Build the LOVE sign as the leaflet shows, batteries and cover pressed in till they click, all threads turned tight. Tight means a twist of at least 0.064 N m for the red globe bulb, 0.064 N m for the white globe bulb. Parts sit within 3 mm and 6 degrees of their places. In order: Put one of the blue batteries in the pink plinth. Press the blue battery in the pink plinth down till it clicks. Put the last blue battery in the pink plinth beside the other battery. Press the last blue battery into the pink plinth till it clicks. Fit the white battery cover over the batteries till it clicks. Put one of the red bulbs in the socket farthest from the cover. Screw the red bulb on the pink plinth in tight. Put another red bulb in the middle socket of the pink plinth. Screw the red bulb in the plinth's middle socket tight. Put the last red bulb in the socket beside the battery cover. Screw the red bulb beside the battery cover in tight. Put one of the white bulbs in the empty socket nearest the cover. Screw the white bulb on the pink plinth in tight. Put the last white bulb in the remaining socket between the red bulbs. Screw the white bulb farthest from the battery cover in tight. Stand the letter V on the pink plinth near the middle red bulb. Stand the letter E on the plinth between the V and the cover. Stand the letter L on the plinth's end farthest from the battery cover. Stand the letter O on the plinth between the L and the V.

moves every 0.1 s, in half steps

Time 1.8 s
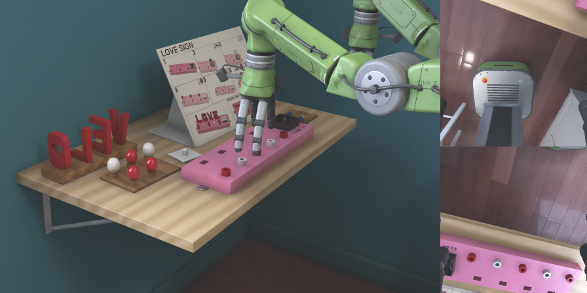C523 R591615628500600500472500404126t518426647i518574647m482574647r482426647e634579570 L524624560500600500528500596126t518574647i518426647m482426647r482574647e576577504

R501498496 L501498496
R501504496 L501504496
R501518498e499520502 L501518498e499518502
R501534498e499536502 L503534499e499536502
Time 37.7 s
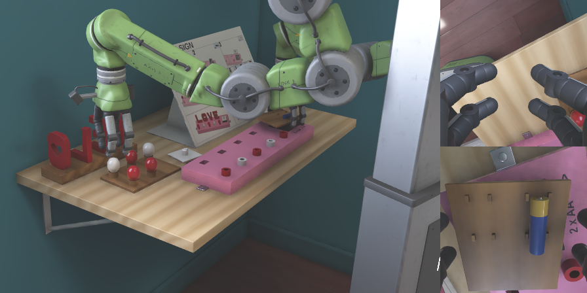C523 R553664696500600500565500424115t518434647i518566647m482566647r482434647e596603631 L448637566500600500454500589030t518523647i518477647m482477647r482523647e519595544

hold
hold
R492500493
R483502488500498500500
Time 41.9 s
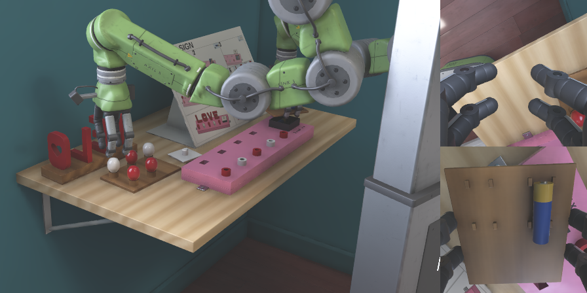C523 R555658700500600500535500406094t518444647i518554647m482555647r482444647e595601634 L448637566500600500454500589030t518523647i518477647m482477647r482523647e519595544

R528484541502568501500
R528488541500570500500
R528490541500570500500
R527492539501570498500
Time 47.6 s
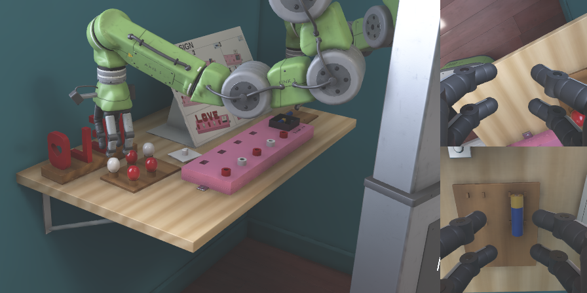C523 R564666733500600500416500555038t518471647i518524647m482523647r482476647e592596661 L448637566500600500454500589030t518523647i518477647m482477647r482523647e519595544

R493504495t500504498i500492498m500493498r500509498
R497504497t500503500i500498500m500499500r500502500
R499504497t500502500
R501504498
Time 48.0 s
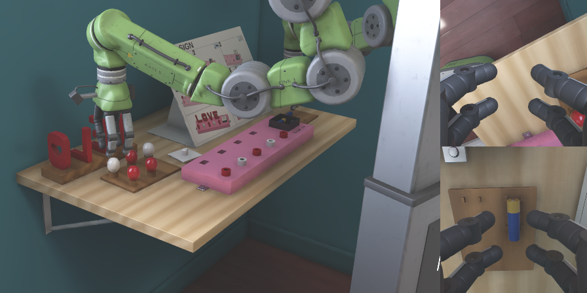C523 R563667733500600500416500555027t518477647i518520646m482520646r482480646e592596661 L448637566500600500454500589030t518523647i518477647m482477647r482523647e519595544

Rm500501500
hold
hold
R501518498t500502499i500497499m500498499r500502499
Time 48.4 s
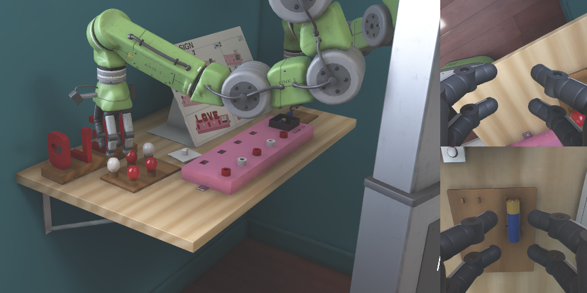C523 R563668733500600500416500555026t518479647i518520647m482521647r482480647e592596661 L448637566500600500454500589030t518523647i518477647m482477647r482523647e519595544

R501536498t500507498i500491497m500491497r500509497
R501536498t500502499i500498499m500498499r500502499
R503524499t500505499i500492498m500492498r500508498
R503512499t500499501i500503502m500502502r500497502
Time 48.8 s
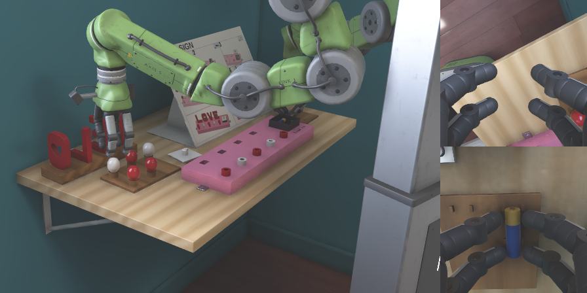C523 R563675733500600500416500555014t518484645i518514645m482515645r482486645e591596663 L448637566500600500454500589030t518523647i518477647m482477647r482523647e519595544

Rt500503499i500496499m500497499r500504499
R501498496t500498501i500504502m500504502r500496502
Ri500503501
hold
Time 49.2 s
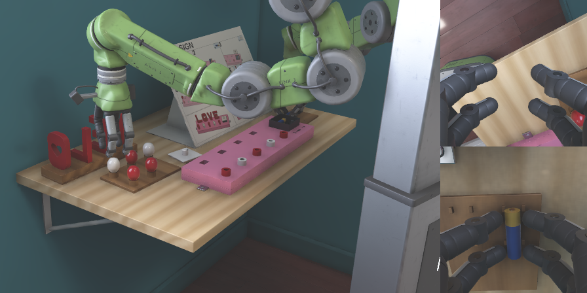C523 R563675733500600500416500555018t518483646i518516646m482517646r482484646e591596663 L448636566500600500454500589030t518523647i518477647m482477647r482523647e519595544

Rt500501501i500498501m500499501r500501501
Rt500504500i500495500m500496500r500504500
Rt500505500m500495500r500505500
Rt500505500i500494500m500495500r500505500
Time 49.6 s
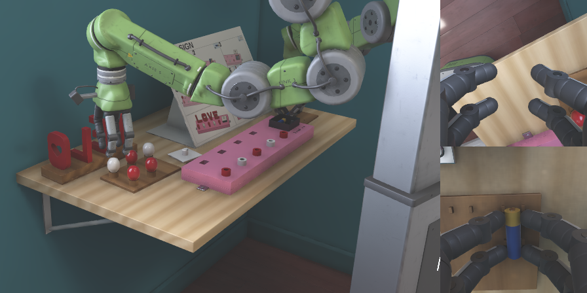C523 R563675733500600500416500555012t518486647i518514647m482514647r482486647e591596663 L448637566500600500454500589030t518523647i518477647m482477647r482523647e519595544

Rt500502500i500495500m500495500r500505500
Rt500503499i500495498m500496498r500504498
Rt500506497i500490495m500490495r500510495
Rt500510495i500485493m500485493r500515493
Ri500485493
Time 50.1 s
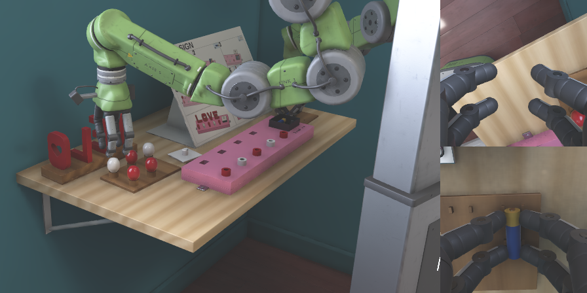C523 R563675733500600500416500555009t518487646i518512646m482512646r482488646e591596663 L448637566500600500454500589030t518523647i518477647m482477647r482523647e519595544

R501492498m500486494
R501484498
R501478498i500486494
R503480499
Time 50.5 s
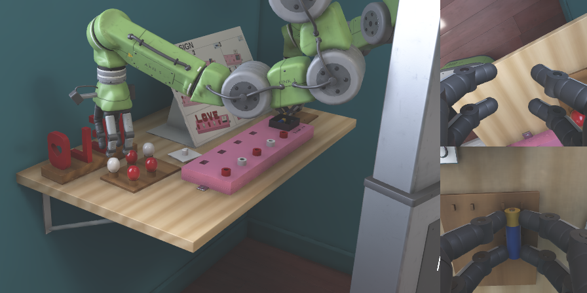C523 R563673733500600500416500555008t518488646i518512646m482512646r482488646e591596662 L448637566500600500454500589030t518523647i518477647m482477647r482523647e519595544

R501486498
hold
hold
hold
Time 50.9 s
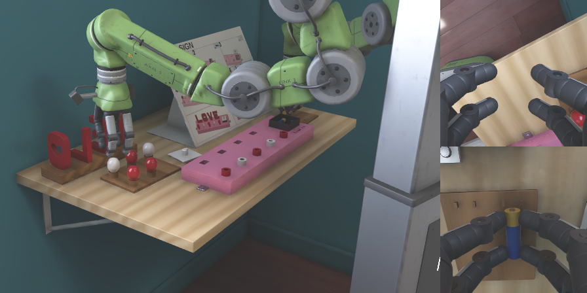C523 R563672733500600500416500555008t518488646i518512646m482512646r482488646e591596662 L448637566500600500454500589030t518523647i518477647m482477647r482523647e519595544

R501486496501494498500
R501474492501486498500
R500470483499468497500
R498472474495448496500
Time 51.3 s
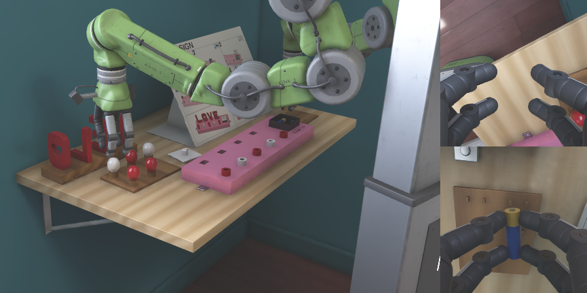C523 R563667730501600499408502539008t518488646i518512646m482512646r482488646e592597660 L448636566500600500454500589030t518523647i518477647m482477647r482523647e519595544

R497472465492424493500
R495472458490408492500
R495476454487398494500
R493478453485394495500
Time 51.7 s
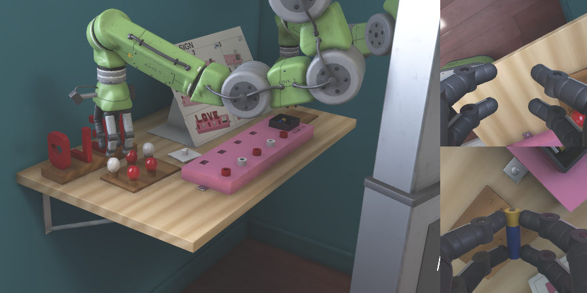C523 R562662722508600495405506470008t518488646i518512646m482512646r482488646e590596655 L448637566500600500454500589030t518523647i518477647m482477647r482523647e519595544

R495478454482396496500
R496480452480396497500
R496482452479394499500
R496482452477394500500
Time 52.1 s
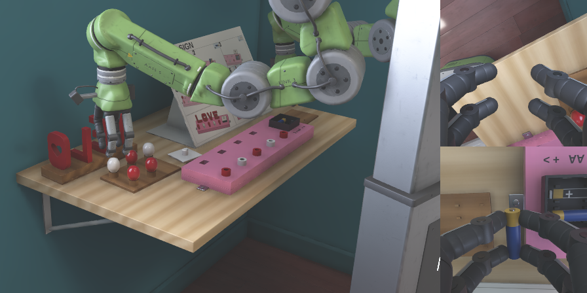C523 R560657712515598490454499411008t518488646i518512646m482512646r482488646e589594651 L448637566500600500454500589030t518523647i518477647m482477647r482523647e519595544

R495484454474396502500
R493486453474396502500
R496490452472398503500
R495492454469398504500
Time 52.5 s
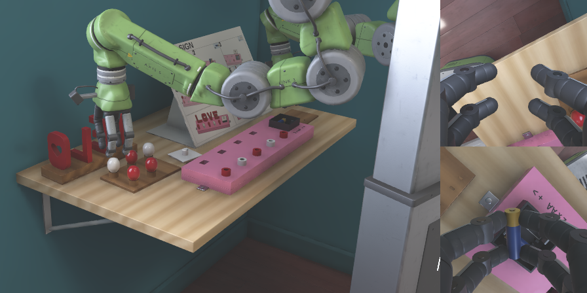C523 R559655701523596485528479406008t518488646i518512646m482512646r482488646e587589646 L448637566500600500454500589030t518523647i518477647m482477647r482523647e519595544

R496500456468402506500
R495508458470412507500e491502489 Le497498501
R498518468477434507500e494516492
R499526478483458505500
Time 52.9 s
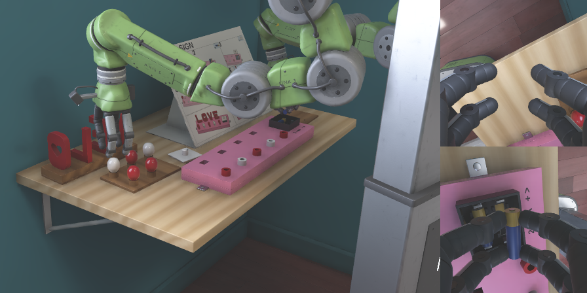C523 R558658694528594482575467442008t518488646i518512646m482512646r482488646e586588643 L448637566500600500454500589030t518523647i518477647m482477647r482523647e519594544

R501518490491480501500
hold
R502500501500498500500
hold
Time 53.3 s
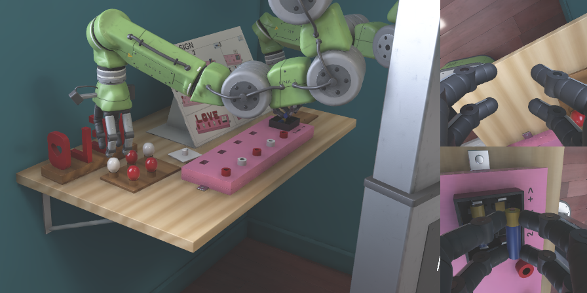C523 R558659693529594481578465448008t518488646i518512646m482512646r482488646e585588643 L448637566500600500454500589030t518523647i518477647m482477647r482523647e519594544

R503500499
R503510499
R501520498
R501520498
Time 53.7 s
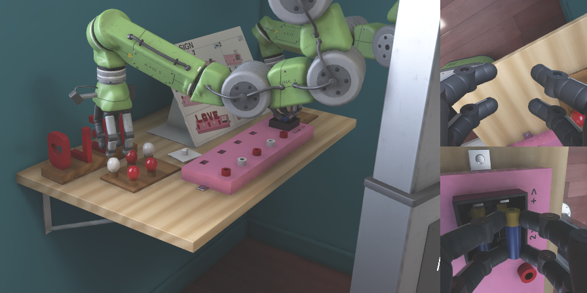C523 R558662693529594481578465448008t518488646i518512646m482512646r482488646e585590644 L448637566500600500454500589030t518523647i518477647m482477647r482523647e519594544

R500516500502500501500
R502512501
R503510499
hold
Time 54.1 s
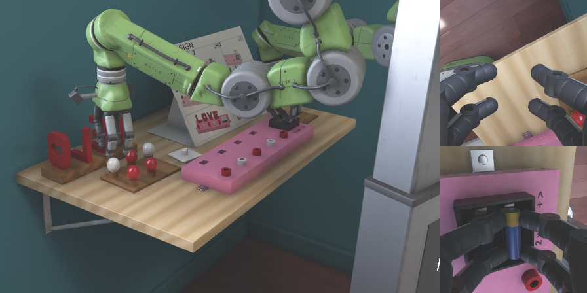C523 R558665693529594482578466448008t518488646i518512646m482512646r482488646e585591644 L448637566500600500454500589030t518523647i518477647m482477647r482523647e519594544

R501500498
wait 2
Rt500505498i500493497m500493497r500507497
Rt500499500i500499500m500499500r500500501
Ri500501500m500501500r500499500
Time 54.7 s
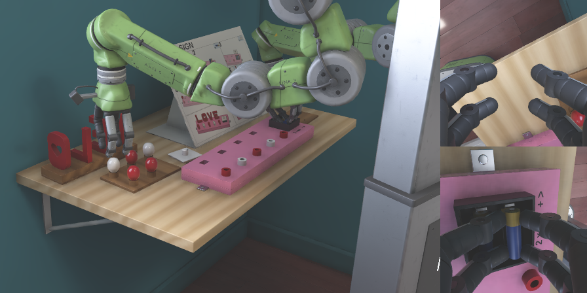C523 R558665693529594482578466448010t518486646i518513647m482513646r482488646e585591644 L448637566500600500454500589030t518523647i518477647m482477647r482523647e519594544

Rt500498500i500501500m500501500r500498500
Rt500498500i500502500m500502500r500497500
R503502499t500497500i500503500m500503500r500496500
Rt500497500i500504500m500504500r500494500
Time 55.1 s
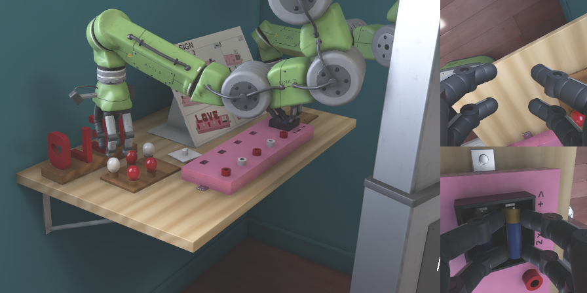C523 R558665693529594482578466448013t518485646i518514646m482514646r482488645e585591644 L448637566500600500454500589030t518523647i518477647m482477647r482523647e519594544

Ri500505500m500504500
Rt500496500m500505500r500493501
Ri500505501m500505501r500493502
R503494499t500496501r500492502
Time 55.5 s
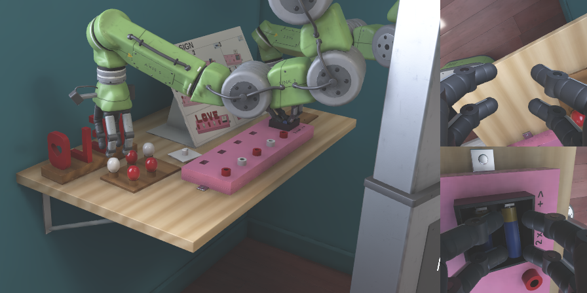C523 R558665693529594482578466448017t518483645i518516646m482517645r482486645e585591644 L448637566500600500454500589030t518523647i518477647m482477647r482523647e519594544

R503482499
R503478499i500503501m500503501r500493502
Rt500501500i500499500m500499500r500501500
Rt500505498i500491497m500492497r500510497
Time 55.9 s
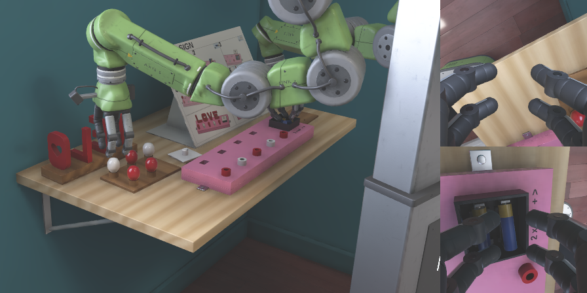C523 R558662693529594482578466448021t518481646i518518647m482519646r482480647e585590643 L448637566500600500454500589030t518523647i518477647m482477647r482523647e519594544

R503498499t500501500i500498499m500498500r500503499
Ri500502501m500501501r500500501
hold
Rt500501501i500500501m500499501r500501501
Rt500504500i500495500m500495500r500505500
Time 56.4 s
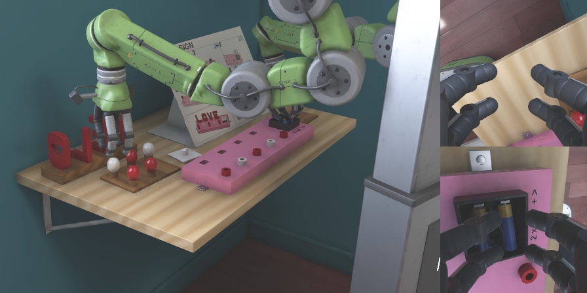C523 R558662693529594482578466448020t518482646i518518647m482518647r482482647e585590643 L448637566500600500454500589030t518523647i518477647m482477647r482523647e519594544

Rr500506500
Rt500505500i500495500m500494500r500506500
Rt500504500i500495500m500495500r500506500
Rt500504500i500495500m500495500r500506500
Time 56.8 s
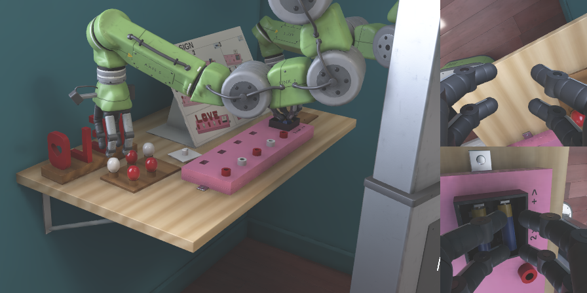C523 R558662693529594482578466448008t518488646i518512647m482512647r482489647e585590643 L448637566500600500454500589030t518523647i518477647m482477647r482523647e519594544

Rt500505500i500495500m500495500r500506500
Ri500495500m500495500r500500499
R503500499501500503500t500504500i500495500m500495500r500499499
R503506499506500508500t500501500i500498499m500498499r500504499e503502499 Le495508502
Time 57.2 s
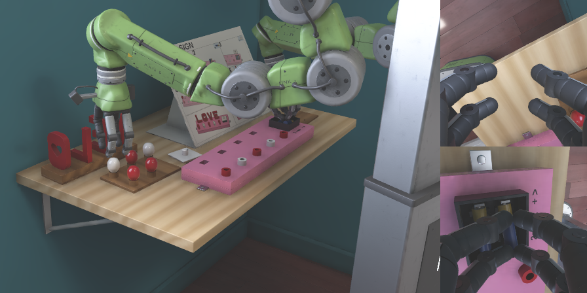C523 R558662693529594482578466448000t518492647i518507647m482506647r482491647e585590643 L448637566500600500454500589030t518523647i518477647m482477647r482523647e519594544

R504512499508500513500t500507497i500490495m500490495r500514495
R504514499507500511500t500506497i500491495r500513495
R504516499t500503498i500495498m500494497r500508497
R504518499t500502499
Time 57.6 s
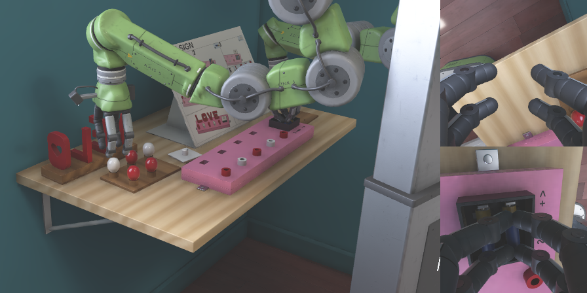C523 R558664693522597486580474446000t518493646i518505646m482507647r482493647e588592640 L448637565500600501454499589030t518523647i518477647m482477647r482523647e519595544

R504520501
R504522499t500503499
R507524498t500505498i500491496m500490496r500510496
R507530498
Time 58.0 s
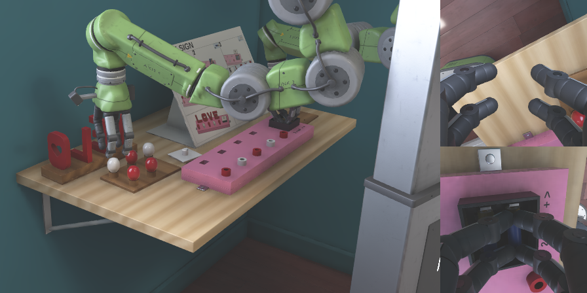C523 R557666694522597486580474446000t518494646i518507646m482508646r482494646e588593641 L448637565500600501454499589030t518523647i518477647m482477647r482523647e519595544

R507534498
R507536498
hold
Ri500490497
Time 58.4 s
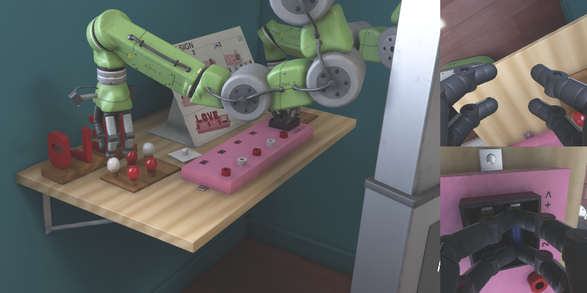C523 R557666694522597486580474446000t518495645i518508646m482510646r482495646e587593642 L448637565500600501454499589030t518523647i518477647m482477647r482523647e519596544

hold
R510532497
R510514497t500497500i500496498m500495498r500501499
R510490497t500487501i500509500m500507500r500488501e508508490 Le500498500
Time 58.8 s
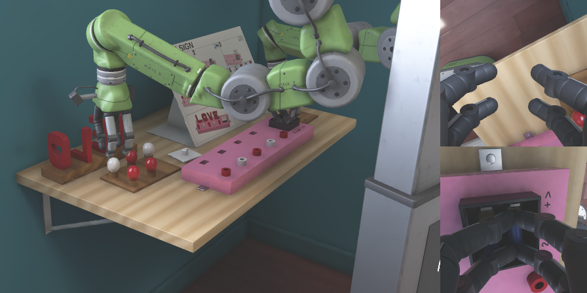C523 R557666694522597486580474446000t518494646i518507646m482509646r482495646e588593641 L448637565500600501454499589030t518523647i518477647m482477647r482523647e519596544

R507452498t500481501i500518501m500516500r500480501
R498418495501494503500t500483501i500519501m500518501r500481501
R464430470497468509500
R425464449492440516500i500505500
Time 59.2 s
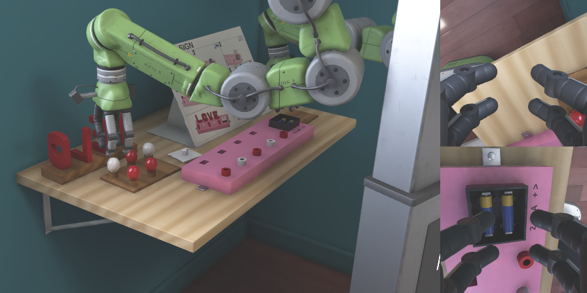C523 R555654692520597487586476455033t518475647i518524647m482524647r482476647e588589638 L448636566500600500454500589030t518523647i518477647m482477647r482523647e519595544

R404490441489426519500
R399506444491422520500
R398514446493422521500
R401516444495422521500
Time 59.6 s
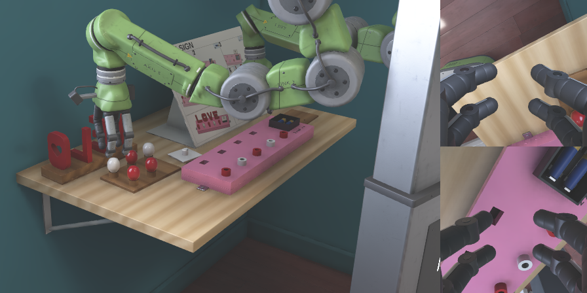C523 R533654680513599491599488510036t518474647i518526647m482526647r482474647e581588633 L448637566500600500454500589030t518523647i518477647m482477647r482523647e519595544

R402516441497422520500
R402516441499422521500
R402518441502422520500
R401518443502420518500
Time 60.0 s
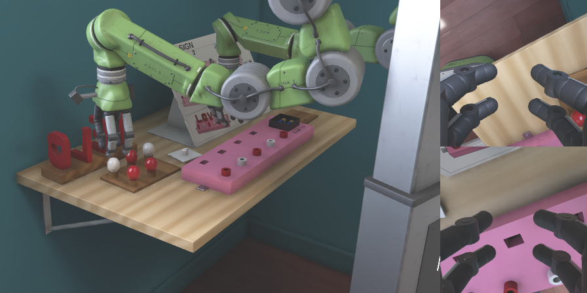C523 R511658668504600495577500564036t518474647i518526647m482526647r482474647e573589629 L448636566500600500454500589030t518523647i518477647m482477647r482523647e519595544

R401520444504420518500
R403522445505422517500
R408522447507426515500
R419520453507434515500
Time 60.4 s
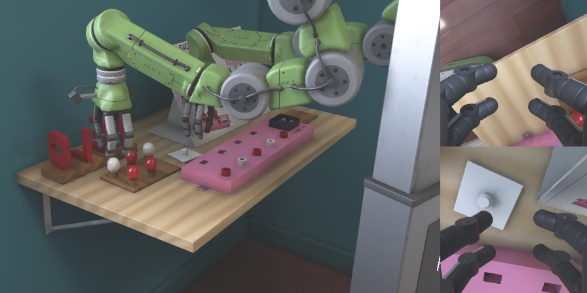C523 R489663656496600499528503596036t518474647i518526647m482526647r482474647e562588626 L448637566500600500454500589030t518523647i518477647m482477647r482523647e519595544

R438520464506450513500
R460518475506466508500
R481512489502482505500
hold
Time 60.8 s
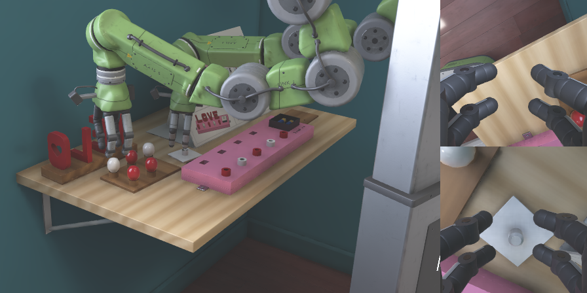C523 R479667650491600500501500600036t518474647i518526647m482526647r482474647e556587624 L448637566500600500454500589030t518523647i518477647m482477647r482523647e519595544

R502498501
hold
hold
hold
R504498501
